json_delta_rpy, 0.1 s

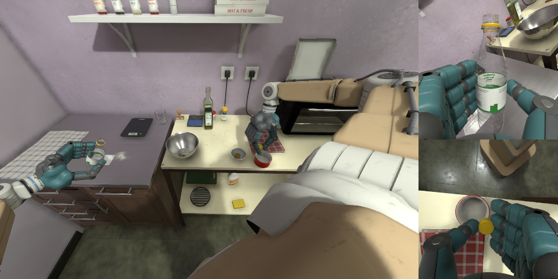R 287 -614 116, -12 20 -97, 64 77 8, 19, tips 0 -30 180, 43 15 183, 14 15 183, -14 15 183, -43 15 183. L 750 8 142, 34 -90 -26, -84 -16 -53, 51, tips 0 45 179, 43 -32 183, 14 -32 183, -14 -32 183, -43 -32 183. Camera 80 -63 641, 53 -51 -68, -69 -72 0

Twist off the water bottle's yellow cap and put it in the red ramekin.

{"right": {"position": {"x": -7.9, "y": -6.9, "z": -9.1}, "rotation": {"roll": -0.6, "pitch": 0.6, "yaw": -1.3}, "grip": 0.03}, "left": {"grip": 0.23}}
